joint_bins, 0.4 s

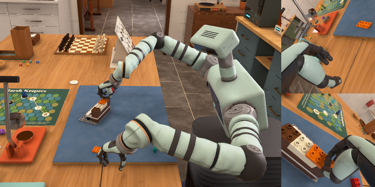R joints 129 48 -103 88 102 -87 121, 669 -107 93, 1 0 -100, 91 -42 1, 0, tips 15 33 87, 17 43 87, 5 37 59. L joints 85 100 -51 90 131 -76 11, 590 413 169, 0 0 -100, -90 43 0, 39, tips 12 -14 104, 20 -64 105, 6 -65 105. Torso joints 94. Base. Camera 535 1021 775, -3 -87 -50, -100 2 3

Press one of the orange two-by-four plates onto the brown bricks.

126 128 128 128 126 130 128 0 129 129 128 128 128 128 128 128 127 129 127 128 127 128 127 128 123 128 128 128 128 128 128 128 128 128 128 128 128 128
